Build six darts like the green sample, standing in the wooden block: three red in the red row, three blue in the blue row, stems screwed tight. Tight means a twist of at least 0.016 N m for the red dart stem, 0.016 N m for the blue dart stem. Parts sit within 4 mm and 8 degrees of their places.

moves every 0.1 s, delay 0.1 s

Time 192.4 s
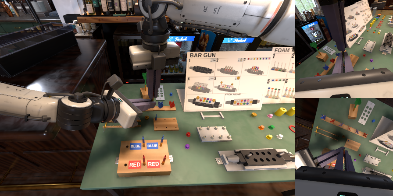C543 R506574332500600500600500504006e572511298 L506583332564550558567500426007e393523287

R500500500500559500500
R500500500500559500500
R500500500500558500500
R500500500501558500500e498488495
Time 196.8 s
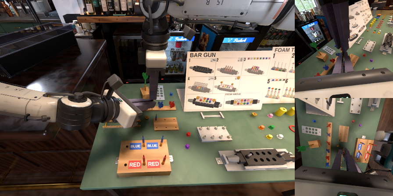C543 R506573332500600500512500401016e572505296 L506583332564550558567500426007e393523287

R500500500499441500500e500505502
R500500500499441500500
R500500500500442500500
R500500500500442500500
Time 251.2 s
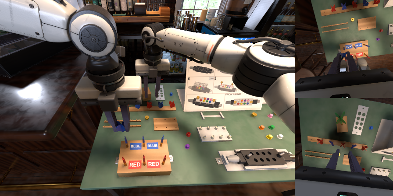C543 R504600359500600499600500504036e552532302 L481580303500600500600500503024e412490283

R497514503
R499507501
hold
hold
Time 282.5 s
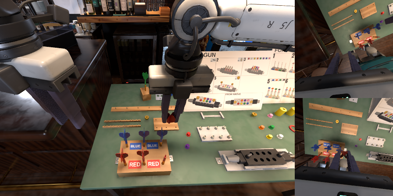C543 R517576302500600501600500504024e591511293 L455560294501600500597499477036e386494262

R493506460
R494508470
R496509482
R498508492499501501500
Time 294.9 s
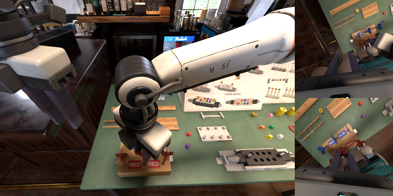C543 R498593288500600500573500432024e570510298 L454560294500600500597500477036e386494262

hold
R502501499
R502501499
R501501499500500500512
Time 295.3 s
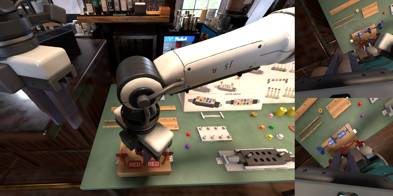C543 R498593287500600500573500432024e571510298 L454560294500600500597500477036e386494262

R501501499
hold
hold
R500499500
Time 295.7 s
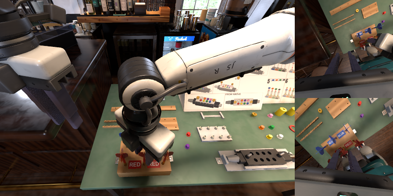C543 R499593287500600500573500432036e571510298 L454560294500600500597500477036e386494262

R500495500
R500489500
R500479500
R502471501500499500500
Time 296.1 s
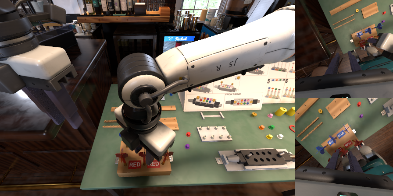C543 R499590287500600500573500432036e572507297 L454560294500600500597500477036e386494262

R509467502500496500500
R518467504500494500500e522487490
R530471507500490500500e533492488
R541476509500486500500e542500486
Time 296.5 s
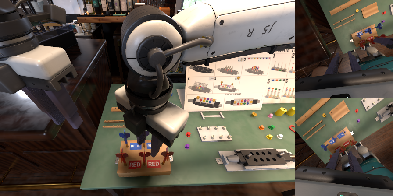C543 R504576288500600501578501437036e582503292 L454561294500600500597500477036e386494262

R549479510499484499500
R552481511499482499500
R552483511500482499500
R549484511500483499500
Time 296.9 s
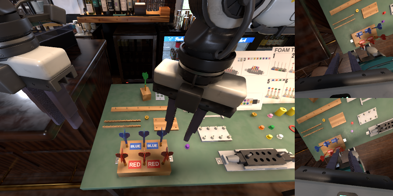C543 R526566293499600500591501459036e603507284 L454560294500600500597500477036e386494262

R542486509500486499500e530508479
R533490507500489499500e521505483
R518494504500494499500
hold
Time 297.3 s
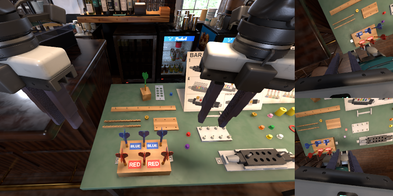C543 R542561297499600500597501477036e614511277 L454560294500600500597500477036e386494262

hold
hold
R495503499500503499500
R488506496500507500500
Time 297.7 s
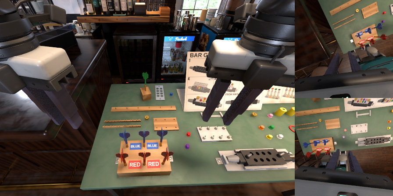C543 R542561297500600500597500477036e613510277 L454560294500600500597500477036e386494262

R477510493500512500500
R468515490500517500500
R460519487500521500500e469488518
R457521486500523500500e464487518
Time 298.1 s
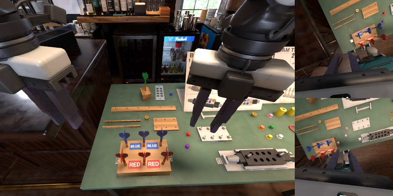C543 R531566293500600500590500457036e602506284 L454560294500600500597500477036e386494262

R463523488500520501500
R471525491500516501500
R482526494500510501500
R491527497500505501500
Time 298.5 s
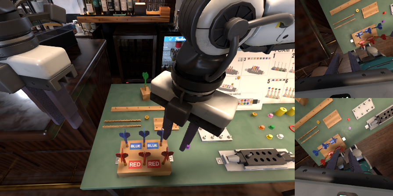C543 R516577288501600500575499434036e590505290 L454560294500600500597500477036e386494262

R497526499
R500523500
R500520500
R500517500e499505503
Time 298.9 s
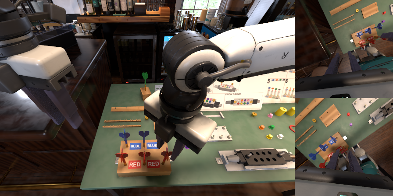C543 R515588288501600500573500432036e589510293 L454560294500600500597500477036e386494262

R500513500
R500510500500500500464
R500506500
hold
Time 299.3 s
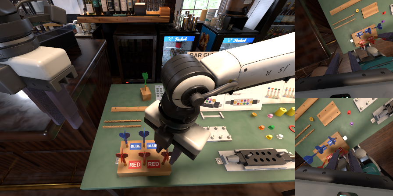C543 R515593288501600500573499432035e588512294 L454561294500600500597500477036e386494262

hold
hold
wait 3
R499500500
R498500500
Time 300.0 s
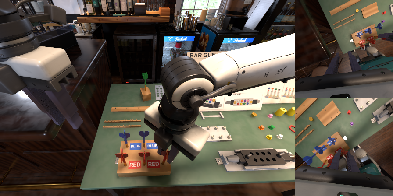C543 R515594288500600500573500432024e588512294 L454561294500600500597500477036e386494262

R498500499
R498500499
R498500500
R498500500500500501512
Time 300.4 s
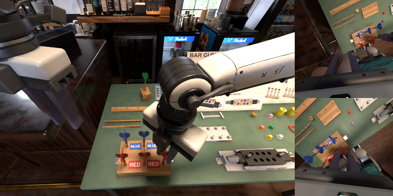C543 R514594287500600500573500432024e587512295 L454561294500600500597500477036e386494262

hold
hold
hold
hold
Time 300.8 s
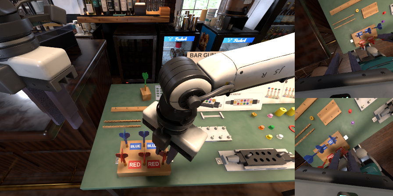C543 R514594287500600500573500432036e587512294 L454561294500600500597500477036e386494262

hold
hold
R500497500
R500493500
R500487500
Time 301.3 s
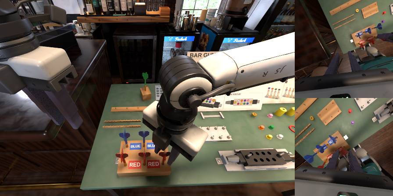C543 R514592287500600500573500432036e587511294 L454561294500600500597500477036e386494262

R500481500
R501475501500499499500
R504471501500498499500
R512469503500494500500
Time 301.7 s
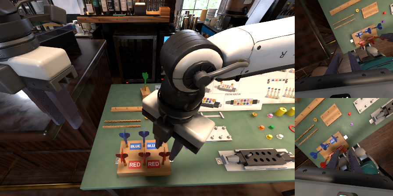C543 R514581288500600500574500433036e589507292 L454561294500600500597500477036e386494262

R520470506500490500500
R530473510500485500500e529498483
R537476512500481500500e534503480
R540478513500479500500e534507480
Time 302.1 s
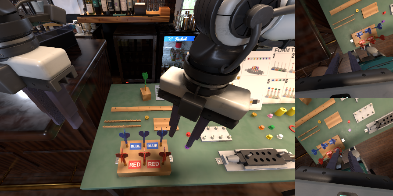C543 R527569292499600500587501451036e602506284 L454560294500600500597500477036e386494262

R540480512500479499500
R534483511500482499500
R526487509500487499500
R515493505500493499500
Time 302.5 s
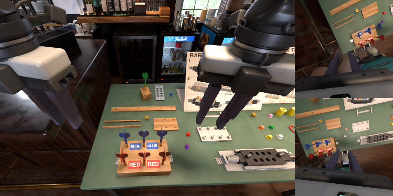C543 R541561296499600500597501476036e613510277 L454561294500600500597500477036e386494262

hold
hold
R499500500500500499500
R500500500
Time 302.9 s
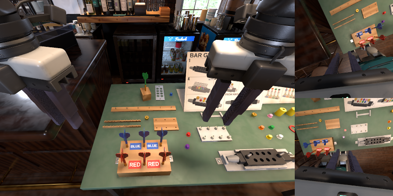C543 R543561297500600500597500478036e613511277 L454561294500600500597500477036e386494262

hold
hold
hold
hold
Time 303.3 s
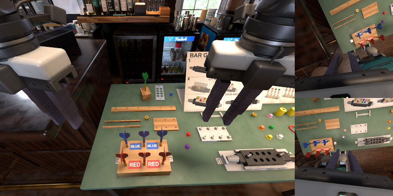C543 R543561297500600500597500478036e613510277 L454561294500600500597500477036e386494262

hold
hold
hold
hold
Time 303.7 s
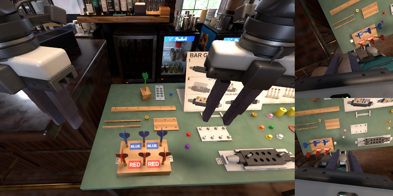C543 R543561297500600500597500478036e613510277 L454561294500600500597500477036e386494262

done
